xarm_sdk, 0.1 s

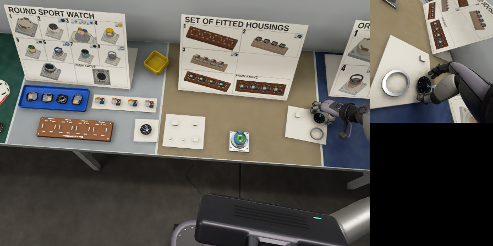R 515 -391 28, 1 1 -100, 78 63 1, 49, tips 13 9 105, 20 71 106, 5 70 105, -8 34 55. Base. Camera 65 110 1165, 36 0 -93, -3 -100 -1
arm.set_servo_cartesian([515.5, -391.4, 27.8, 179.2, -0.2, 129.0])
arm.set_gripper_position(521)
arm.move_thumb(12.6, 8.5, 104.6)
arm.move_index(19.9, 70.6, 105.6)
arm.move_middle(5.1, 70.4, 105.4)
arm.move_ring(-8.5, 33.7, 55.5)
base.move(0.0, 0.0, 0.0)

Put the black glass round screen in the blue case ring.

arm.set_servo_cartesian([515.6, -391.3, 20.5, 179.2, -0.2, 129.1])
arm.move_thumb(12.6, 8.1, 104.6)
arm.move_index(19.9, 70.4, 105.6)
arm.move_middle(5.1, 70.2, 105.4)
arm.move_ring(-8.3, 33.5, 55.1)
base.move(-0.2, 0.2, 0.0)
